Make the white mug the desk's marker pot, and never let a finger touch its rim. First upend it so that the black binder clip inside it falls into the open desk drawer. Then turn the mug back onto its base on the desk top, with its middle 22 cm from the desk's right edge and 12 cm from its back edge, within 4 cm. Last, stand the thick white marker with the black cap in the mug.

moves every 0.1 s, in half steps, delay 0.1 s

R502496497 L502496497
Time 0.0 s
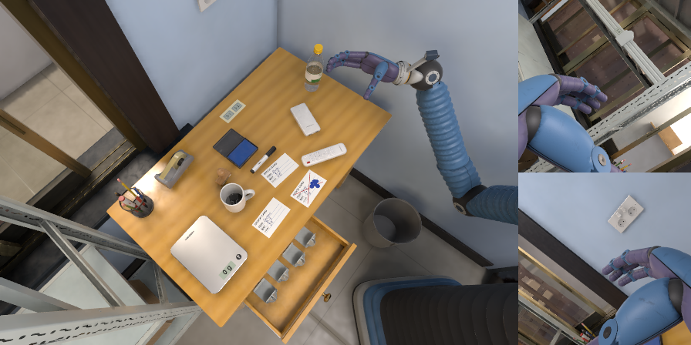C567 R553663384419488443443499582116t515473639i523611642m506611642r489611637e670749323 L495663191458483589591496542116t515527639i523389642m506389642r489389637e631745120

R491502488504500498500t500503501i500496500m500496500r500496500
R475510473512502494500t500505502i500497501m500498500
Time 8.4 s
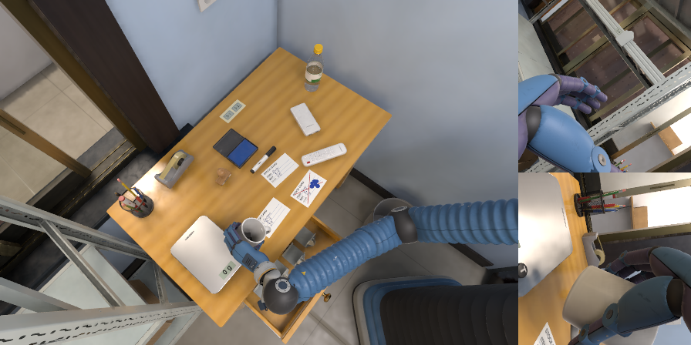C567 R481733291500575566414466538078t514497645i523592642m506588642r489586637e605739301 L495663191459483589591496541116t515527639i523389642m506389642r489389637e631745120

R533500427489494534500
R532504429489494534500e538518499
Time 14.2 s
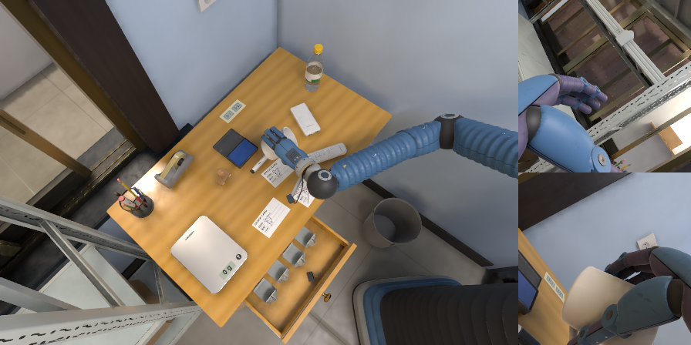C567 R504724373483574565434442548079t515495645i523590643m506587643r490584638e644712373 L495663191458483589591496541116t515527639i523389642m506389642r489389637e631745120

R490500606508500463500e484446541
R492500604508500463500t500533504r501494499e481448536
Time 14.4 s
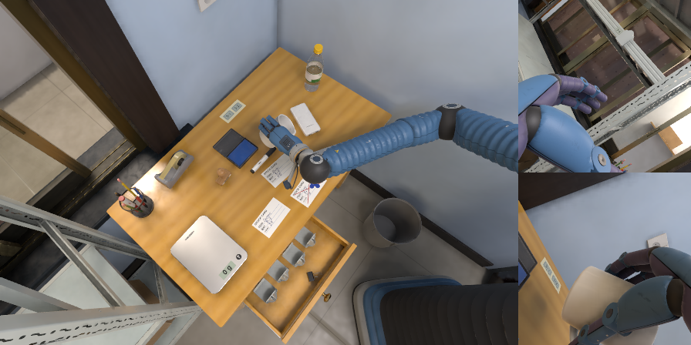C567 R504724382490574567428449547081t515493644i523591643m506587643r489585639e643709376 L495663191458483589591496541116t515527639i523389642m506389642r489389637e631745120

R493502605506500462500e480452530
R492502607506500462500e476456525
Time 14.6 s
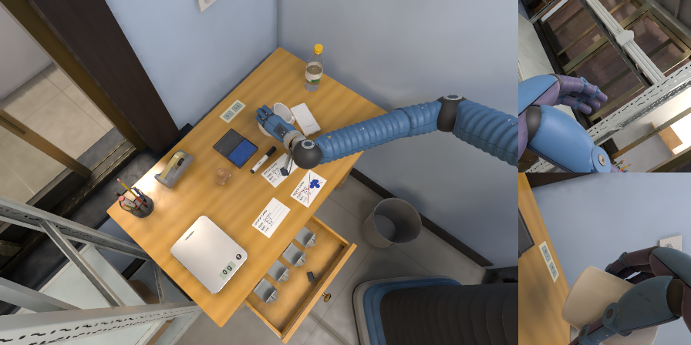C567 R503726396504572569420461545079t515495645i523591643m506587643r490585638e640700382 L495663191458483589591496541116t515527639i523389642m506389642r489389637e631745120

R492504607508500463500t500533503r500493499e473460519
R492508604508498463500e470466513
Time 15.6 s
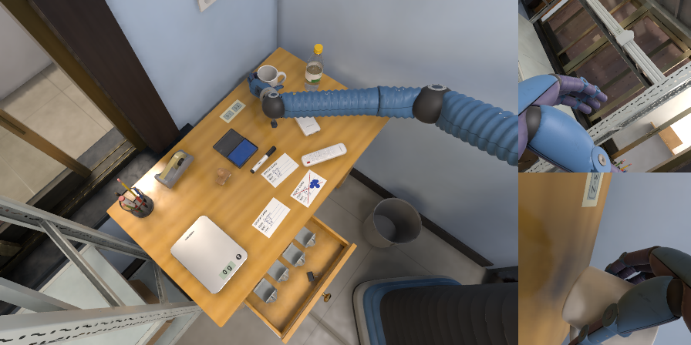C567 R501745450539552576410505543080t514494645i523591643m506587643r489585638e622692380 L495663191458483589591496542116t515527639i523389642m506389642r489389637e631745120

R499528512
R500514503501500498500
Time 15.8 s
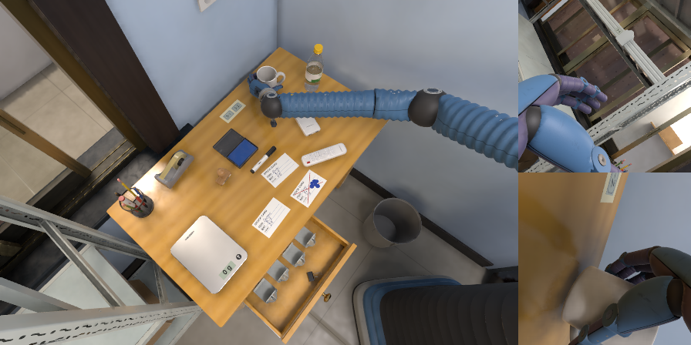C567 R501748451540551576410506543080t514494645i523591643m506587643r489585638e621693379 L495663191458483589591496541116t515527639i523389642m506389642r489389637e631745120

R502502501
hold
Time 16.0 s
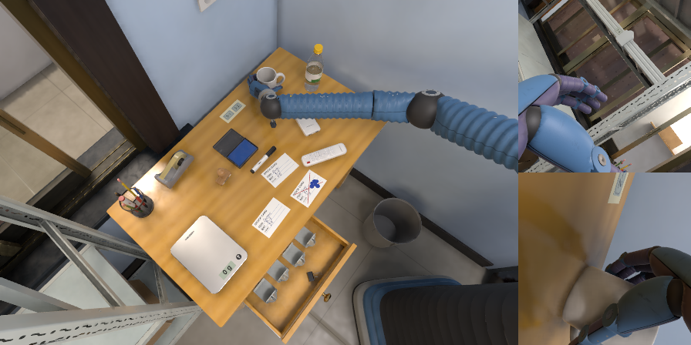C567 R501749452540551576410507543080t514494645i522591643m506587643r489585638e619694378 L495663191458483589591496542116t515527639i523389642m506389642r489389637e631745120

hold
Rt500525503i499480498m500491498r500495499
Rt500508502i500493500m500497500r500498500
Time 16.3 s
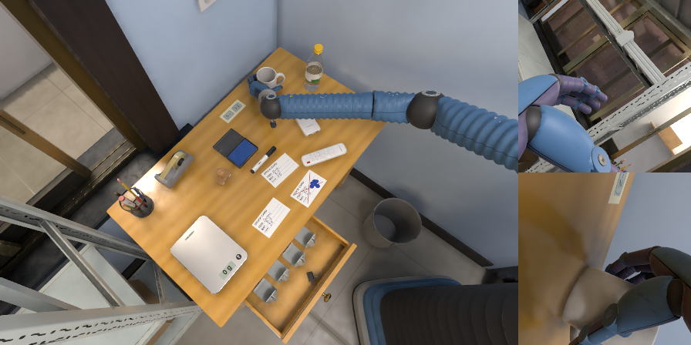C567 R501750452540551576410506543081t514493644i522591643m505588643r489585638e619694378 L495663191458483589591496542116t515527639i523389642m506389642r489389637e631745120

Rt500500501i500501500m500501500r500501500
R501498498t500500501
Rt500499498i500501500m500501500r500501500
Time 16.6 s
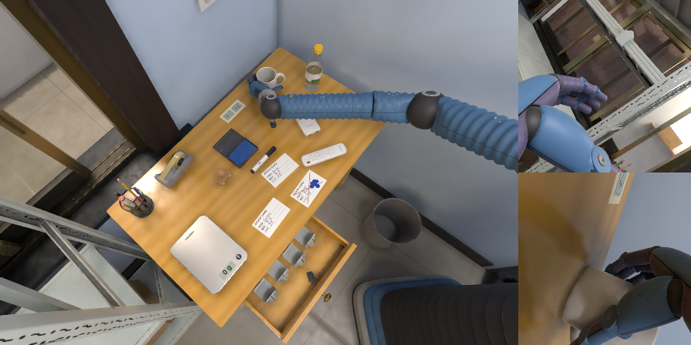C567 R501750452540551576410506543082t514493645i522592643m505588643r489585638e619694378 L495663191458483589591496542116t515527639i523389642m506389642r489389637e631745120

Ri500501500m500501500r500502500
Rt500496498i500503500m500503500r500503500
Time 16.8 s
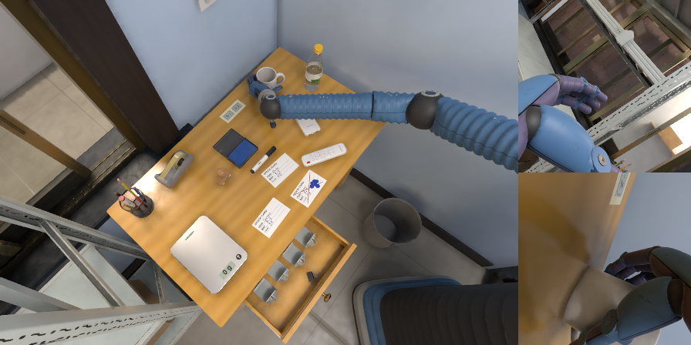C567 R501750452540551576410507543084t514492645i522592643m505589643r489586638e619694378 L495663191458483589591496541116t515527639i523389642m506389642r489389637e631745120

Rt501494499i500507500m500509500r500508500
Rt501487497i501511499m501516498r500514499
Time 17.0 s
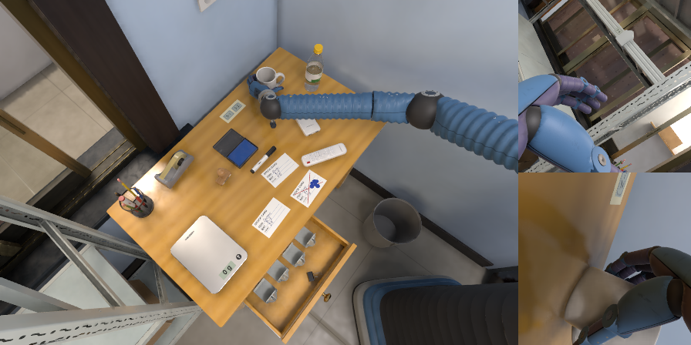C567 R501750452540551576410507543089t514489642i522594643m505591643r489588638e619694378 L495663191458483589591496541116t515527639i523389642m506389642r489389637e631745120

Rt501488497i501508499m501512499r500515499
Rt501495499m500505499
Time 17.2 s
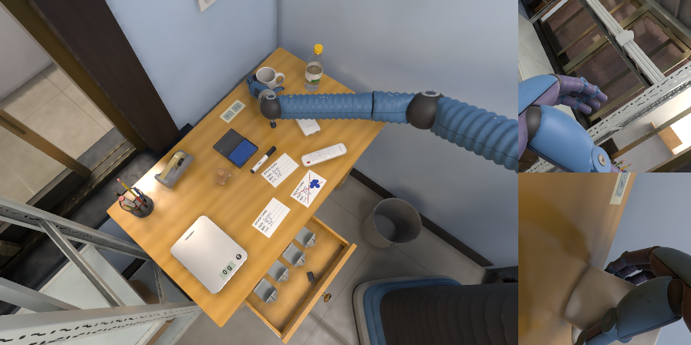C567 R501750452540551576410507543107t514480641i523603642m506602642r489599638e619694378 L495663191458483589591496541116t515527639i523389642m506389642r489389637e631745120

Rt500501501
Rt500502501m500499500
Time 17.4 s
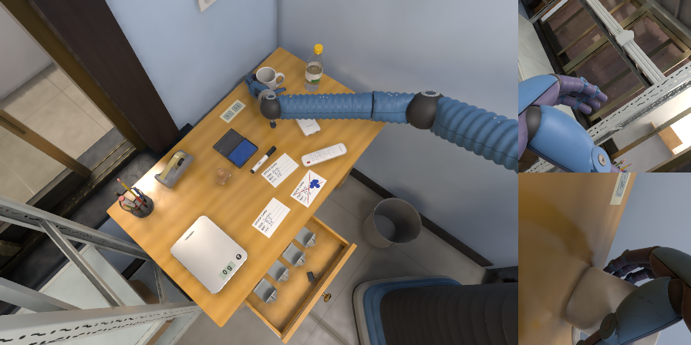C567 R501750452540551576410507543112t515477640i523604642m506605642r489604638e619694378 L495663191458483589591496541116t515527639i523389642m506389642r489389637e631745120

hold
R502494497
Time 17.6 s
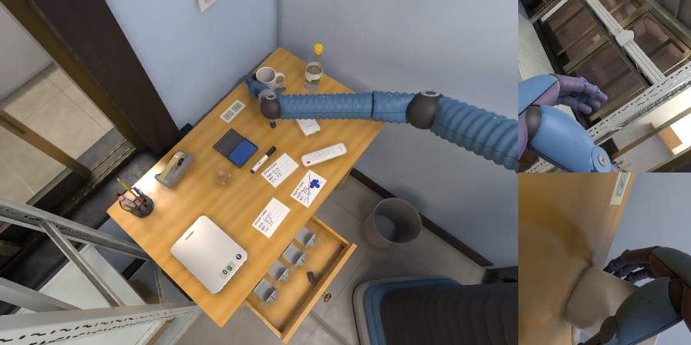C567 R501750452540551576410507543110t515479641i523604642m506604642r489605638e619694378 L495663191458483589591496541116t515527639i523389642m506389642r489389637e631745120

R494488488
R487478475
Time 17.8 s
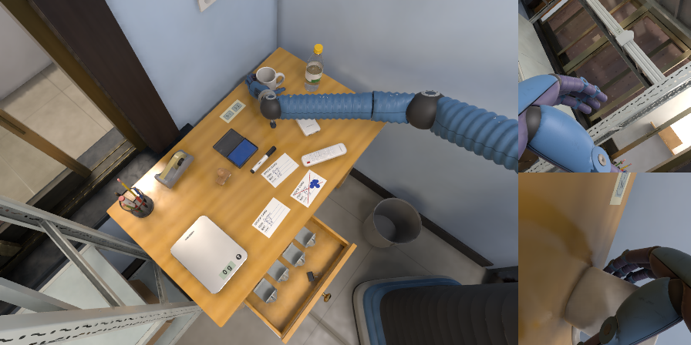C567 R501750451540551576410507543110t515479641i523604642m506604642r489605638e619694378 L495663191458483589591496541116t515527639i523389642m506389642r489389637e631745120

R474462455
R464450438
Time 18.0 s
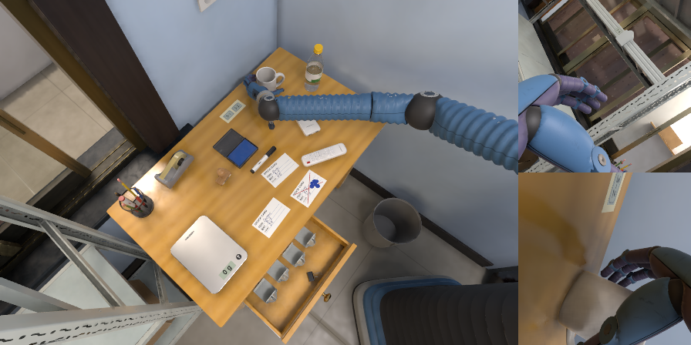C567 R497746447540551576410507543110t515479641i523604642m506604642r489605638e617694377 L495663191458483589591496542116t515527639i523389642m506389642r489389637e631745120

R462442434
R467438437
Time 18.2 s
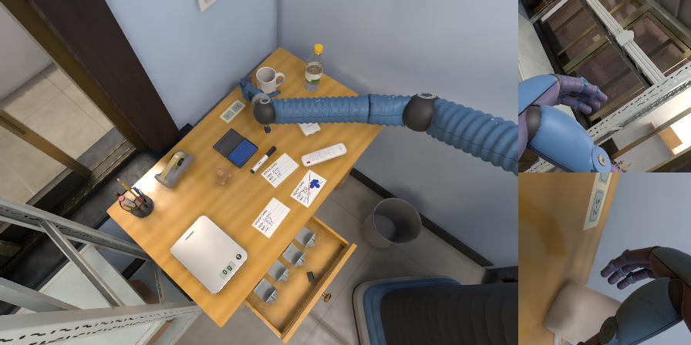C567 R493741439540551576410507543110t515479641i523604642m506604642r489605638e615694375 L495663191458483589591496541116t515527639i523389642m506389642r489389637e631745120

R476442449
R482454461
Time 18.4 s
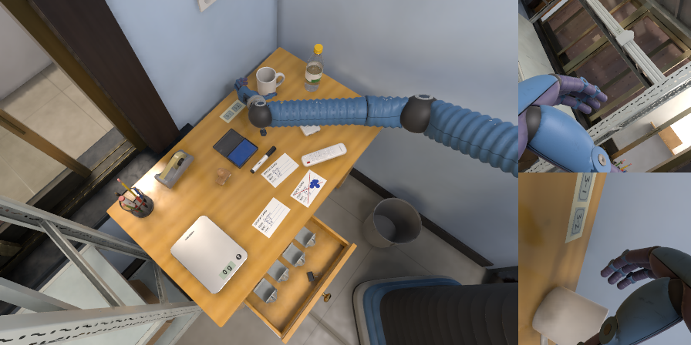C567 R490735434540551576410506543110t515479641i523604642m506604642r489605638e613694375 L495663191459483589591496541116t515527639i523389642m506389642r489389637e631745120

R491472478
hold
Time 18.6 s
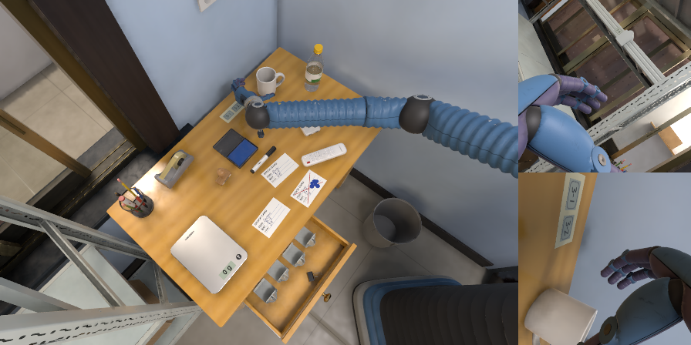C567 R489732431540551576410507543110t515479641i523604642m506604642r489605638e612694374 L495663191458483589591496541116t515527639i523389642m506389642r489389637e631745120

hold
hold
hold
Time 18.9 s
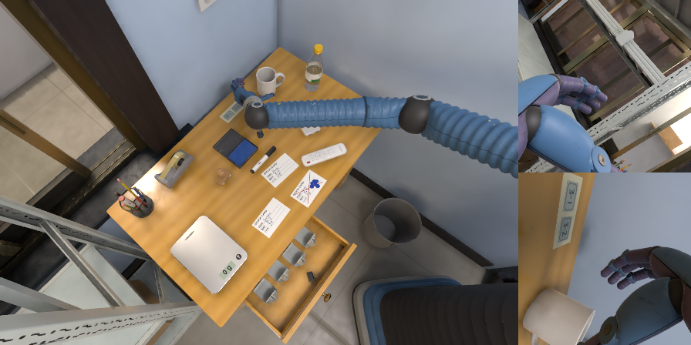C567 R488732431540551576410507543110t515479641i523604642m506604642r489605638e611693374 L495663191458483589591496542116t515527639i523389642m506389642r489389637e631745120

R502494497
hold
R502494497
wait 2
R502496487494502505500t500501500i500498500m500498500r501498500
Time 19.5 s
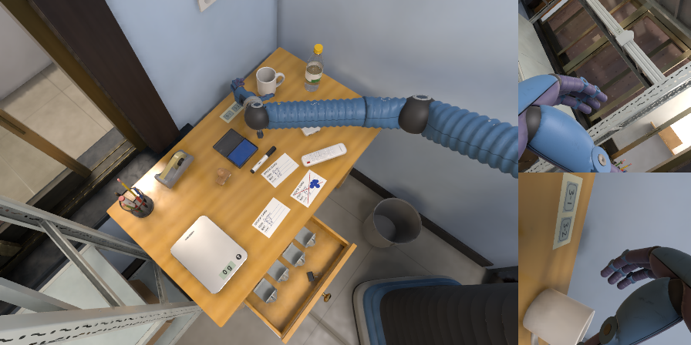C567 R489732431540551576410507543110t515479641i523604642m506604642r489605638e611693374 L495663191458483589591496541116t515527639i523389642m506389642r489389637e631745120

R503498472487504510500t500504500i500494500m500495500r501495500e501504498
R504500458481506516500t500507500i500491500m500492500r500492500
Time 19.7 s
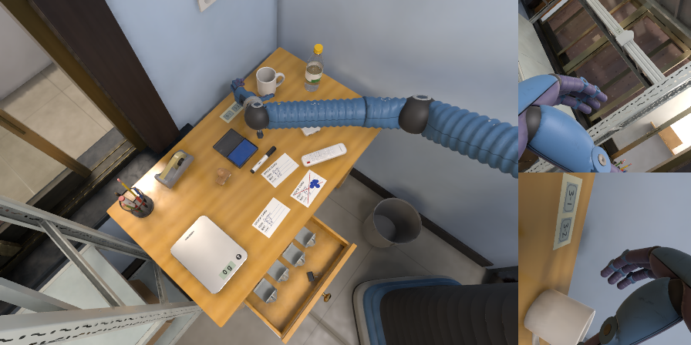C567 R489732429539554574410506544108t515480641i523603642m506603642r490604637e612694374 L495663191458483589591496541116t515527639i523389642m506389642r489389637e631745120

R506500452476508519500t500507502i500490500m500490500r500490500
R507502448472510521500t500509500i500490500m500489500r500490500
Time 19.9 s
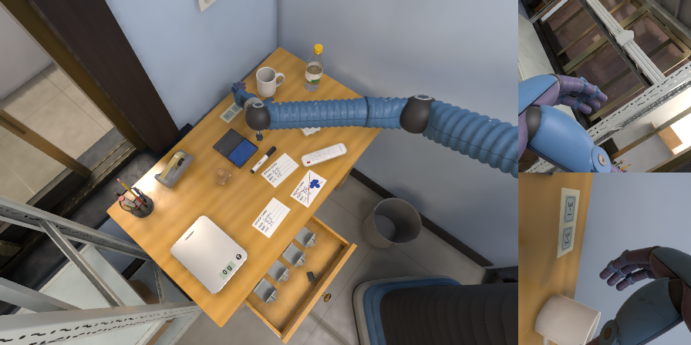C567 R489733424537562569411504545097t515485641i523596642m506597642r490598637e614695374 L495663191458483589591496541116t515527639i523389642m506389642r489389637e631745120

R506504449472510521500t500510500i500490500m500489500r500489500
R506504449473510519500t500509499i500489500m500490500r500489500
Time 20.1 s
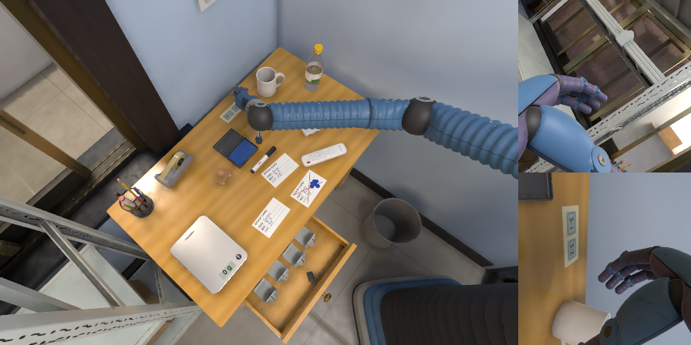C567 R489734418534572560412502548084t515491642i523590642m506590642r490591637e615698374 L495663191459483589591496541116t515527639i523389642m506389642r489389637e631745120

R509504449473510519500t500507500i500489500m500490500r500489500
R513506447473508519500t500504501i500489500m500490500r500490500
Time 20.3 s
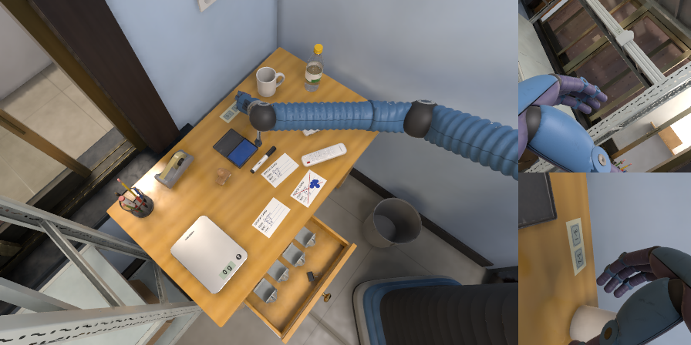C567 R489736414532578553414501550074t515496642i523584642m506585642r490585637e616699373 L495663191458483589591496541116t515527639i523389642m506389642r489389637e631745120

R515506446472508521500i500490500m500489500r500490500
R519506444472510521500t500503498i500495500m500495500r500495500
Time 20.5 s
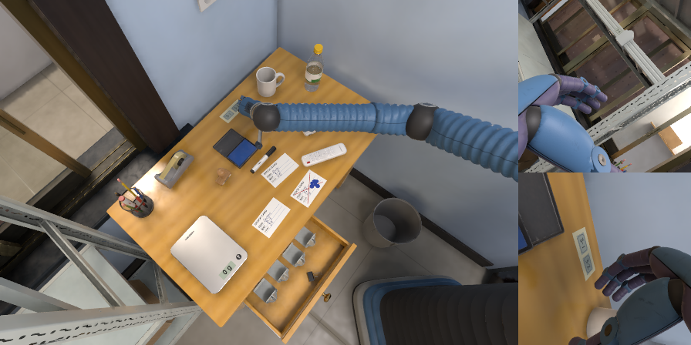C567 R490737408527586544415499553065t515497645i523577642m506578642r490579638e619702372 L495663191459483589591496541116t515527639i523389642m506389642r489389637e631745120

R525506441473510519500t500505498i500496500m500496500r500495500
R529508439473510519500t500505500e538532489
